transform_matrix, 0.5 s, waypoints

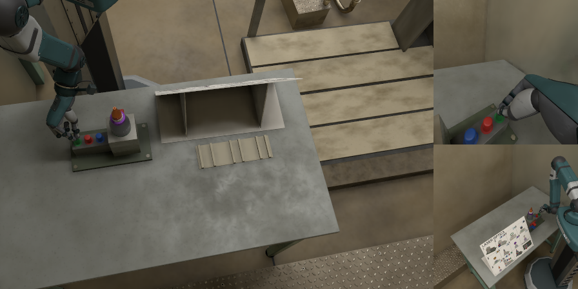R 122 -366 116, 42 -21 -88, -46 -89 0, 0, tips 15 40 125, 17 52 126, 6 43 74. Base. Camera 605 -679 1296, -7 36 -93, 93 37 8
matrix: 0.784 -0.462 0.415 0.122 -0.409 -0.887 -0.215 -0.366 0.467 -0.002 -0.884 0.116; gripper: 0.000; thumb: 0.015 0.040 0.125; index: 0.017 0.052 0.126; middle: 0.006 0.043 0.074
base: 0.000 0.000 0.000

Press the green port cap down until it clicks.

matrix: 0.784 -0.462 0.415 0.121 -0.409 -0.887 -0.214 -0.366 0.467 -0.002 -0.884 0.108; thumb: 0.018 0.066 0.113; index: 0.021 0.026 0.113; middle: 0.006 0.043 0.069
